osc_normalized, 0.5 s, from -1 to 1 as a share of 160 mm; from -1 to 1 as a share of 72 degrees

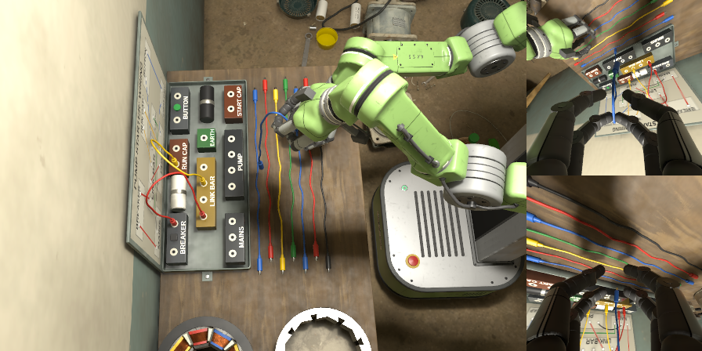R 529 -55 84, 43 25 -87, -51 86 0, 25, tips 18 -20 147, 18 21 147, -18 21 147, -18 -20 147. L 570 38 360, 43 -25 -87, 50 87 0, 22, tips 18 19 147, 18 -19 147, -18 -8 144, -18 8 144. Base. Camera 609 462 1274, 1 -33 -94, -100 2 -2

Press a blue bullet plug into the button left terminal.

[0.270, 0.167, -0.011, 0.000, 0.000, 0.000, 0.74, 0.000, 0.014, 0.000, 0.000, -0.025, 0.000, 0.000, -0.025, 0.000, 0.000, 0.016, 0.000, 0.003, 0.001, -0.002, 0.000, 0.000, 0.000, 0.65, 0.000, 0.000, 0.000, 0.000, 0.000, 0.000, 0.000, 0.000, 0.000, 0.000, 0.000, 0.000, 0.000, 0.000, 0.000]
